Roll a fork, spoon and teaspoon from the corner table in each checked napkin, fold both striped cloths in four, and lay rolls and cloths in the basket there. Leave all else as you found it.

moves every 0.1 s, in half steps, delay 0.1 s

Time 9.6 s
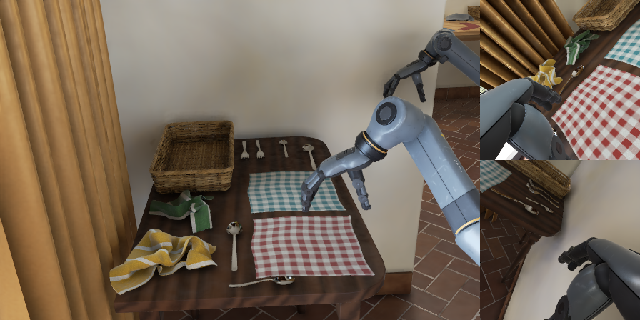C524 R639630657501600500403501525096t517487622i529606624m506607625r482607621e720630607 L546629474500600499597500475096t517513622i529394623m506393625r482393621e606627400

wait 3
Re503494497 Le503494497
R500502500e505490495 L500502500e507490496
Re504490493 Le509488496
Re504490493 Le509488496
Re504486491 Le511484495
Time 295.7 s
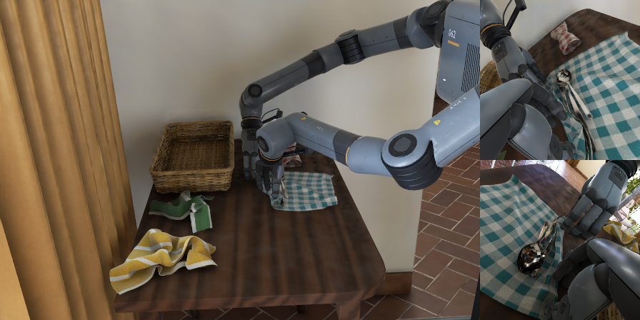C524 R509664586500600499498499400032t517522623i526570625m506571624r485571621e583577626 L517658548500600500513500401032t517478624i526430625m506429625r485429621e576598458

R500506500 L500514500
Rt499501501
Ri500501500
Li500499500
R500508500
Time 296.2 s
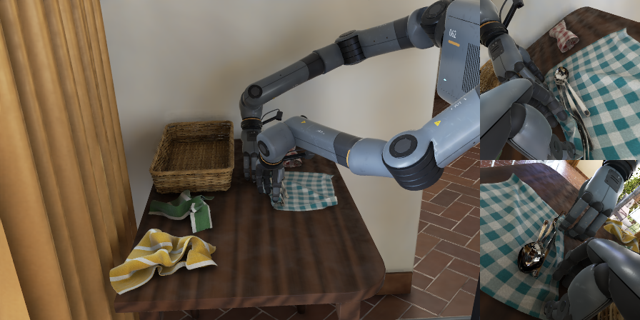C524 R508664586500600499498499400031t517523624i526571625m506571624r485571621e583578625 L517660548500600501513501401032t517478624i526430625m506429625r485429621e577599459

hold
Rt499504500i500497500m500498500r500498500 Lt500496500i500502500m500503500r500503500
R502508496t499506500i500495500m500496500r500496500 L498504500t500494500i500504500m500505500r501506500
R503508492i500495500m500496500r500496500 Li500504500m500505500
R503508492t500506499i499495500m500496500r500496500 Lt500495500i500504500m500505500r501506500
R503508492t500507499i499495500m500496500r500496500 Lt500495500i500504500m500505500r501506500
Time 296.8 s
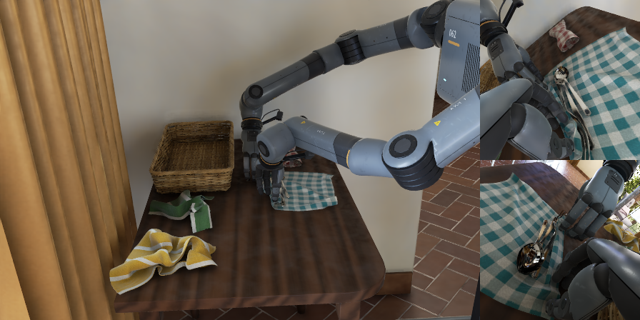C524 R509664586499600500498500400023t516527624i525565625m506567624r486566621e583578626 L517660548500600500513500401020t517472624i525434624m506435625r486436621e577599459

R503508492i499494500m500496501r500496500 L500504500t500495500i500504500m500505500r501506500
R503508492i499494500m500496500r500496500 Lt500495500i500504500m500505500r501506500
R503508494t501504500i499494500m500495500r500496500 Lt500495500i500504500m500505500r501506500
R504508496t501504500i499494500m500494500r500496500 L498502500t500495500i500505500m500505500r501506499
Rt501504500i499494500m500495500r500495500 L498502502t500495500i500505500m500505500r501506499
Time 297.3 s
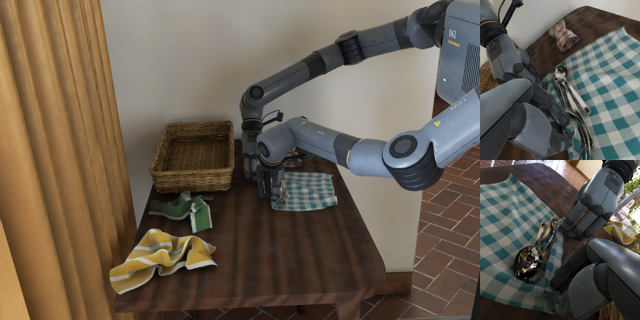C524 R509664584500600499498499400010t516533623i524557625m506560625r486560621e583578625 L517661548500600500513500401007t517465624i525440625m506442625r487445621e577599459

R502508498t500504500i499494500m500494500r500495500 Lt500495500i500505500m500505500r501506500
R502508500t500504500i499493499m500494500r500495500 Lt500495500i500505500m500505500
Rt500504500m500494499r500495500 Lt500495500i500505500m500506500r500503500
Rt500505500m500494500r500495500 Lt500494500i499506500m500506500
R502506500t500501500i500497499m500499500r501494500 Li499507498
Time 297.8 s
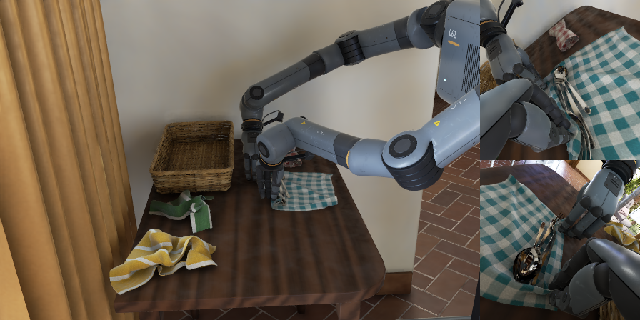C524 R509664583500600499498499400000t516537624i524552625m506551625r487553621e583578625 L517661549500600500513500401000t517459625i524445626m506449625r487452621e577599460

Rt501509497i499492497m500497498 Lt501492497i500506498m500503498
R500504502t502517494i499487495m500495497 Lt502483495i499510497m500505497
Rt503522492i499485494m500493497 Lt503476491i499514495m500507496
R500500500 Lt503475490i499515494m500508496
R500498500
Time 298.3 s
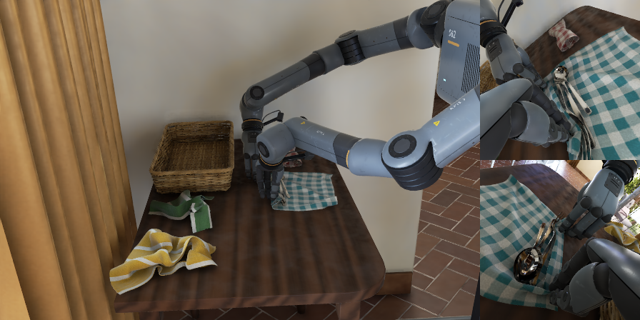C524 R509664583500600499498499400000t516538624i524550625m506550625r487548621e583578626 L517661549500600500513500401000t515457624i524447626m506451625r487452621e577599460

R500496500 L500498500
hold
hold
hold
hold
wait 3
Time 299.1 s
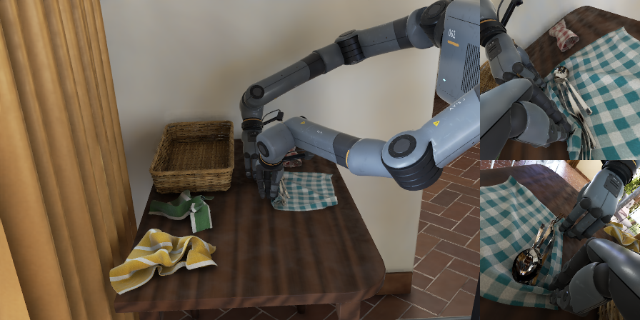C524 R509663583500600499498499400000t516538624i524550625m506550625r487548621e583578626 L517661549500600500513500401000t515456624i524450625m506450626r487452621e577599460

L502498500
hold
L502500500
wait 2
R502496500 L498496500
R502492500 L498492500
R502488500 L496490500
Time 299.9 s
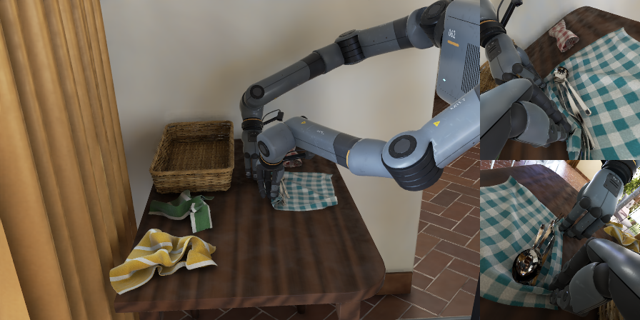C524 R509663583500600499498499400000t516538624i524550625m506550625r487548621e584577626 L517660549500600500513500401000t515456624i524450625m506450626r487452621e577599459

R504488500 L496492498e494490497
R504488502 L498490498
R506488501 L498490498
R506488499 L498490500
R506488501e503488508 L498490498t502501500i500499500m500499499r500496500
